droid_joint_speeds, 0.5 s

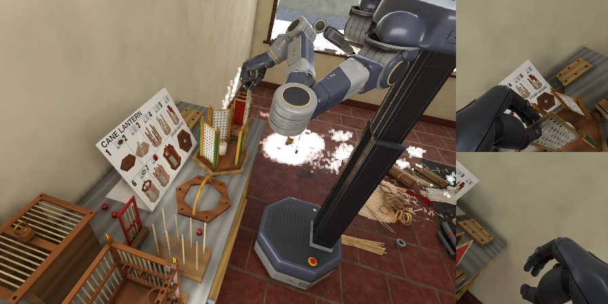R joints -63 -54 96 121 77 -55 -18, 417 -352 337, 35 7 -93, 91 19 36, 19, tips 15 30 124, 24 64 126, 7 64 125, -10 40 66, -22 39 59. L joints 46 79 -76 128 49 -96 71, 438 142 366, 5 -2 -100, -100 2 -5, 0, tips 15 -39 125, 24 -54 126, 6 -53 126, -11 -43 56, -22 -42 51. Torso joints 722. Base. Camera 307 938 735, 17 -74 -65, -95 -30 9

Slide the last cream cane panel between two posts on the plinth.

[0.00, 0.00, -0.01, 0.00, 0.00, 0.00, -0.01, 0.80, 0.000, 0.000, 0.000, 0.000, 0.000, 0.000, 0.000, 0.000, 0.000, 0.000, 0.000, 0.000, 0.000, 0.000, 0.000, 0.18, -0.38, -0.67, -0.06, -0.67, 0.36, 0.05, 1.00, 0.000, 0.000, 0.000, 0.000, 0.000, 0.000, 0.000, 0.000, 0.000, 0.000, 0.000, 0.000, 0.000, 0.000, 0.000, 0.002, 0.000, 0.000, 0.000]
